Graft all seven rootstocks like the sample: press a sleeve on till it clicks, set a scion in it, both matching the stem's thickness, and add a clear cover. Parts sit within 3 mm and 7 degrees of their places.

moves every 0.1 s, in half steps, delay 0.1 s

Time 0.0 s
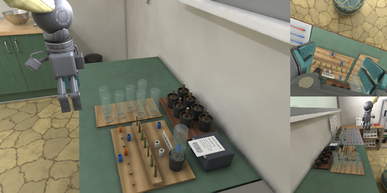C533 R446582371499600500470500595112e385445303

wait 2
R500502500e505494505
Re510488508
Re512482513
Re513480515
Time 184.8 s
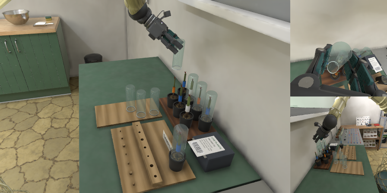C533 R541579475576563483478500402045e472477388

R539510519
R517502508500500498500
hold
R498500502500500498500
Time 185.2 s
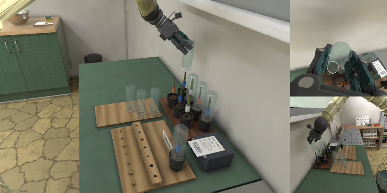C533 R549580478576563481476500403045e473481391

R498502502
R498504502
R498510500
R500522500
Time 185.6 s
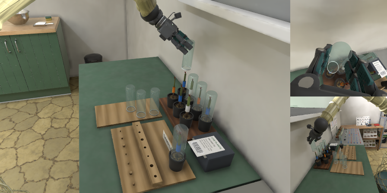C533 R548581478576562481476500403045e473482391

R500544502e508524512
R500562502e511536517
R500572500e508540518
R500574500e508542520
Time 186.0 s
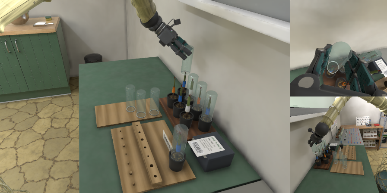C533 R548590479576562481476500403045e474486394

R500570502e506542522
R500566502e504538517
R498550500e505530513
R498530500
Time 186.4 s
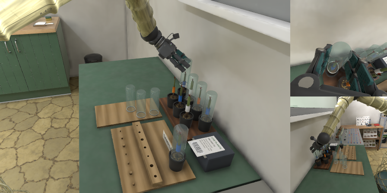C533 R548606479576562481476500403045e476496398

R498514500
hold
hold
R498508500
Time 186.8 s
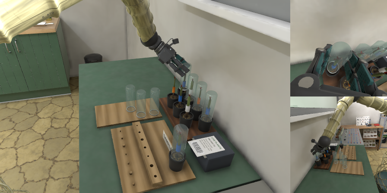C533 R548610479576562481476500403045e476498399

R498516500
R498520500
R500520500
R500518500
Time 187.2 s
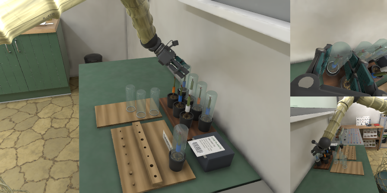C533 R548613478576562481476500403045e476501401

R500514500
R498508500
hold
hold
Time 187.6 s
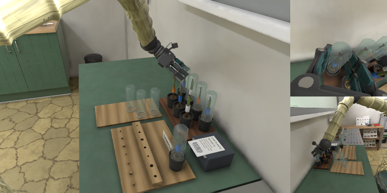C533 R548615479576562481476500403045e476502402

R500502498500500502512
R500498498
hold
R500496500
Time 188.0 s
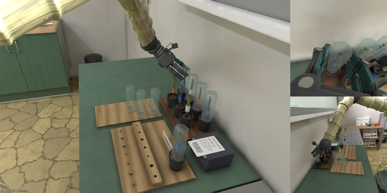C533 R548615478576562481476500403057e476501401

hold
hold
hold
hold
R487490503e499494496
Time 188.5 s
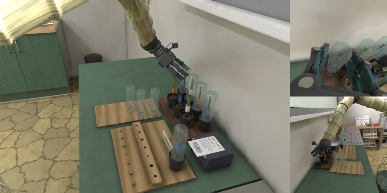C533 R548615478576562481476500403057e476501401

R472480504e495482495
R446466505e482462500
R422460501e476450499
R405462494501500504500e477444491
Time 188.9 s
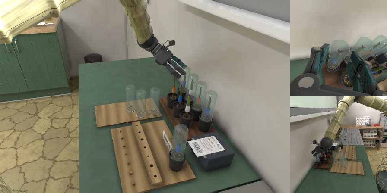C533 R542611479576562481476500403057e474497401

R397474484502498509500e483444482
R395486475504498517500e495446466
R396496469505498526500e510456453
R397504463506496530500e518462447
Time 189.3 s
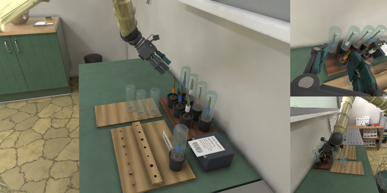C533 R521605476572567484478501403057e471485396

R399510458506496530500e519470449
R397514455504498528500e519476451
R399516456505496526500e520484455
R405518457503496525500e519490459
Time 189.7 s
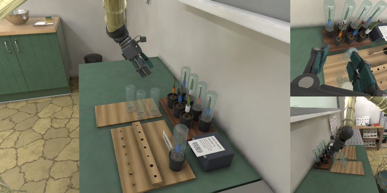C533 R496607466556582490481501402057e475476383

R412516460503498523500e518492463
R433512469502498519500e516498473
R457508480501498513500e512500482
R479506491
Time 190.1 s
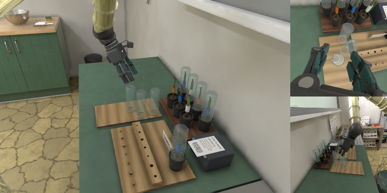C533 R481609459545589493483501401057e477475378

hold
hold
hold
R498512500
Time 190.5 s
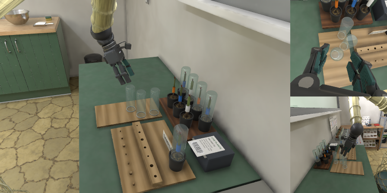C533 R478610458542590493483500401057e478475377

R498528502
R497548503e505530524
R497560503e508538528
R500562502e506538530
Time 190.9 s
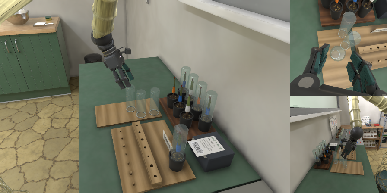C533 R478618458542590493483500401057e479479380

R500556500e505534526
R498540500
R498520500
R500508500
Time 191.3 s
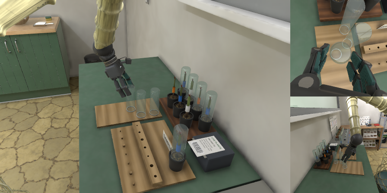C533 R478628458542590493483500401057e480486386

hold
hold
R498498500500500500487
hold
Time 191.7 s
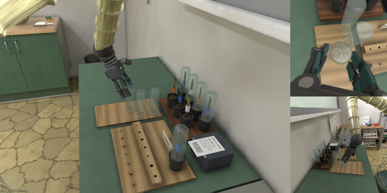C533 R478629458542590493483500401057e480486387

hold
R500500500
hold
R500500500500500500497
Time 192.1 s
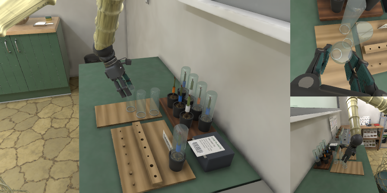C533 R478629458542590493483500401046e480486387

hold
hold
R500484500
R500466500
R498436500e496464471
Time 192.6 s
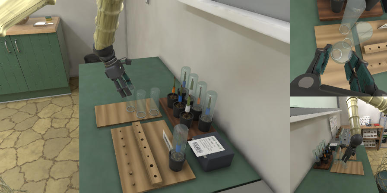C533 R478627458542590493483500401045e479484385

R498410500e495452456
R498394500e492444451
R498390500e488442450
R500390500e488446450
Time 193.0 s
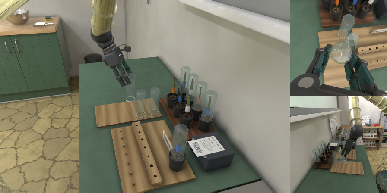C533 R478610458542590493483501401045e478475377

R500392498e489450448
R510392494e489452446
R521394488e492458441
R539404480e500468433
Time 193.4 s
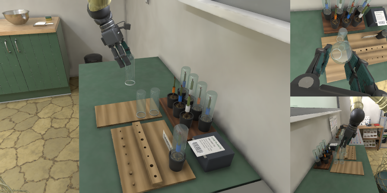C533 R479583457542590493483501401045e475462362

R558422470e510480426
R578448460500498500500e522496425
R590474454e530508427
R595500449498498500500e532518435
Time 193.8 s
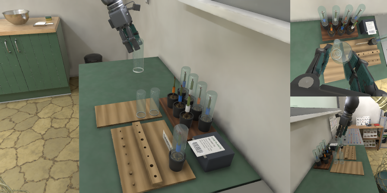C533 R491569452542591494484501401045e478459349

R597514449498496500500e533526442
R595522451e532528446
R595524451500498498500e530530447
R593526451500496498500e529532449
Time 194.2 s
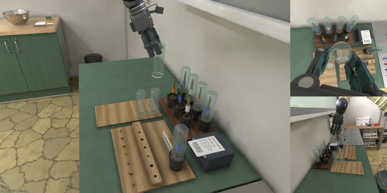C533 R514572439542591494486500401045e487466333

R592526453e527534451
R590524454500498498500e524532456
R581524456500498500500e521530462
R560516468500498500500e514522472
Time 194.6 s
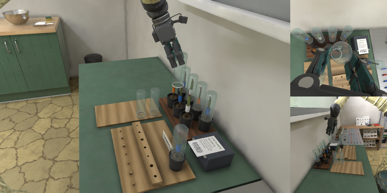C533 R532577430542591495488500401045e492472325

R535510481e510514484
R514502493
hold
hold
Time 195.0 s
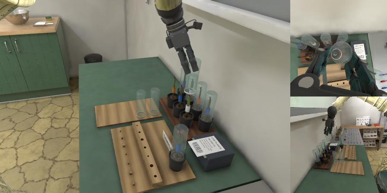C533 R542580425542591496489500401045e494476321

hold
hold
R500510500
R500522502
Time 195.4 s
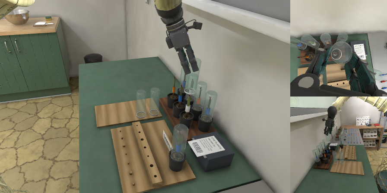C533 R542580425542591496489500401045e494476321

R500542502
R502560502500498498500e513522517
R500570500e516530520
R500572500500500500500e515530524
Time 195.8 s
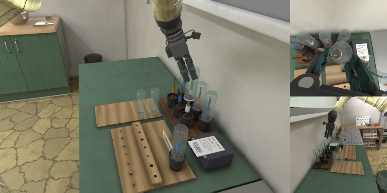C533 R542591425542590496490500401045e496478324

R500570500e513528525
R498564502e511526523
R496548501e509520516
R498530500e506514510
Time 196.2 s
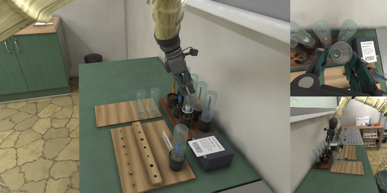C533 R542606425542591496490500401045e499486330

R498512500
hold
hold
hold
R500508502
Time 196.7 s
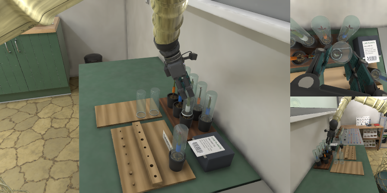C533 R542608425542591496490500401045e499486330

R500516502
R498518502
R498518502
R498516500
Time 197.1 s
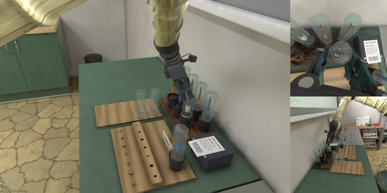C533 R542612425542591496490500401045e500488332

R500514500
hold
hold
hold
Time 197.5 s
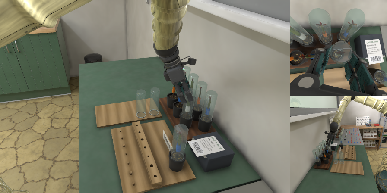C533 R542614425543590496490500401045e500488333

R500502500500500500512
R500500500
R498498500
hold
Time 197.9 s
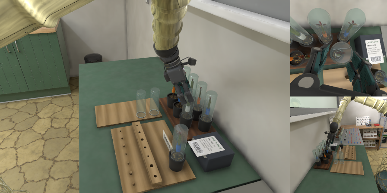C533 R542614425543590496490500401057e500488333

hold
hold
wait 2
R494486501e499498494
R483474502e496490491
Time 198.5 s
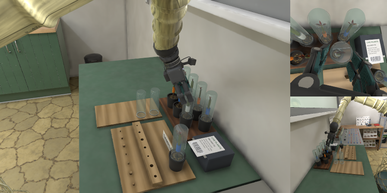C533 R542613425542590496490500401057e500488333

R461458510e489476495
R440450520e483466504
R420460530e481466520
R410478536e482472537
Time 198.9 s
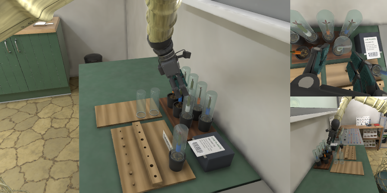C533 R534606427543590496490501401057e498483332

R406498539e481480551
R405510541e481486559
R407518543e482492566
R409522544e483498570
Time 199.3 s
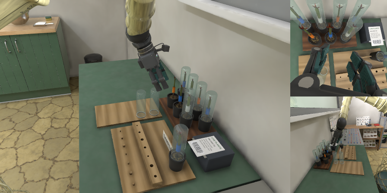C533 R514604435543590496490500401057e493478342

R413526541e483502568
R424522537e482504562
R443516525e486504546
R464510515
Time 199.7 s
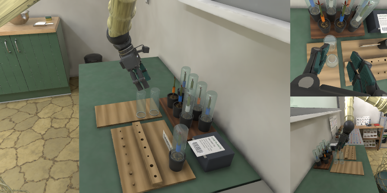C533 R496609444543590496490500401057e489478357

R484506507
R495502503
hold
hold
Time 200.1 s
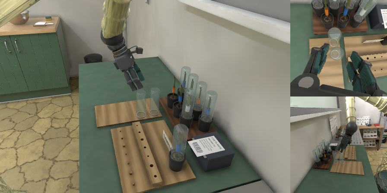C533 R491611446543590496490500401057e488478361

R500512500
R500526502
R502546502e507528522
R500558502e511536525
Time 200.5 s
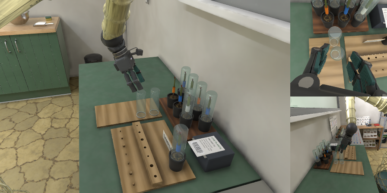C533 R491614447543590496490500401057e489481364

R498562500e509536526
R498554500e504532528
R500536502e504524517
R500520502
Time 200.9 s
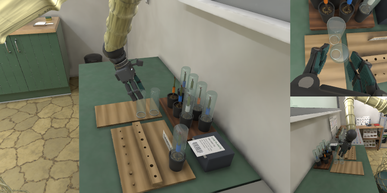C533 R491627447542590495490500401057e490488369

R500508500
hold
hold
R498500500500500500487
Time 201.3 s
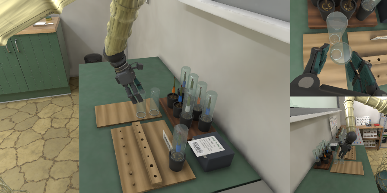C533 R491629447543590496490500401057e490489369

hold
hold
hold
hold
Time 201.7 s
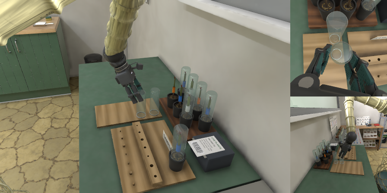C533 R491629447542590496490500401046e490489370

R500498500500500500497
hold
hold
hold
R500486502
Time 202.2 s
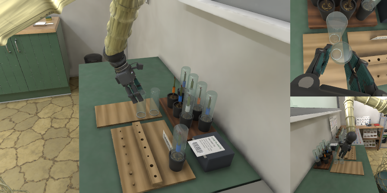C533 R491629447542590496490500401045e490489369

R500466502
R498438500e494464472
R498414500e492454459
R498398500e487448454
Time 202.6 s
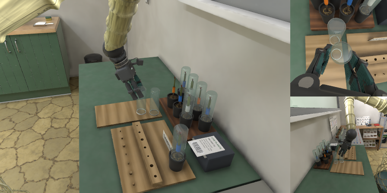C533 R491619447542590496490501401045e489482364

R498394500e484446451
R500394498e484448451
R504392499e484452451
R513394499e486458452
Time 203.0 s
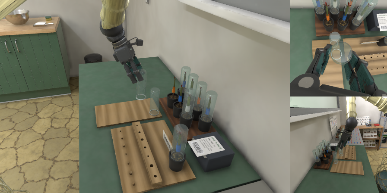C533 R491596447542590496490501401045e486470353

R525398499e488466452
R545408500e494476454
R566424498e502490455
R587452496e512506466
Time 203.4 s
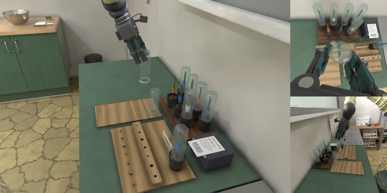C533 R497577446542590496490501401045e484465344

R599478495e518518475
R606502494e521526486
R606514494e524532493
R597524495e525536499
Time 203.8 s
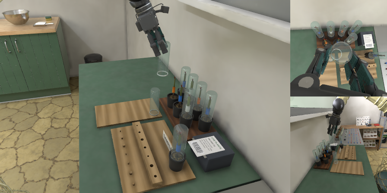C533 R521571445542591496490500401045e489470338

R585530496e521534505
R558530498e515526507
R529526500e511518506
R506516499
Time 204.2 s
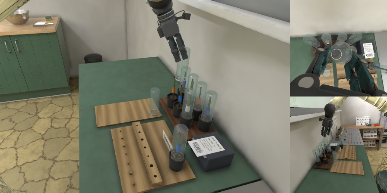C533 R537578444542591496490500401045e493476338

hold
R498500502
hold
hold
